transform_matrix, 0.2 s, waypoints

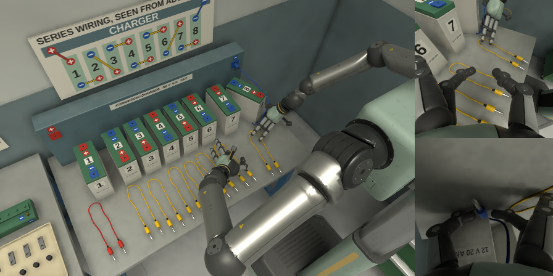R 565 -19 747, 34 38 -86, -63 77 9, 25, tips 0 -22 129, 23 100 132, 0 20 131, -23 97 134. L 406 247 877, 42 -74 -52, -89 -46 -7, 30, tips 0 25 145, 23 -101 130, 0 -23 146, -23 -103 129. Base. Camera -62 697 1918, 48 -31 -82, -52 -86 2
right matrix: -0.697 -0.633 0.336 0.565 -0.515 0.769 0.378 -0.019 -0.498 0.091 -0.862 0.747; gripper: 0.025; thumb: 0.000 -0.022 0.129; index: 0.023 0.100 0.132; middle: 0.000 0.020 0.131; ring: -0.023 0.097 0.134
left matrix: 0.188 -0.887 0.421 0.406 -0.494 -0.456 -0.740 0.247 0.849 -0.069 -0.524 0.877; gripper: 0.030; thumb: 0.000 0.025 0.145; index: 0.023 -0.101 0.130; middle: 0.000 -0.023 0.146; ring: -0.023 -0.103 0.129
base: 0.000 0.000 0.000

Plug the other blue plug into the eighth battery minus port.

right matrix: -0.697 -0.632 0.338 0.565 -0.514 0.769 0.379 -0.020 -0.499 0.090 -0.862 0.739; index: 0.023 0.104 0.128; ring: -0.023 0.102 0.129
left index: 0.023 -0.103 0.129; middle: 0.000 -0.024 0.146
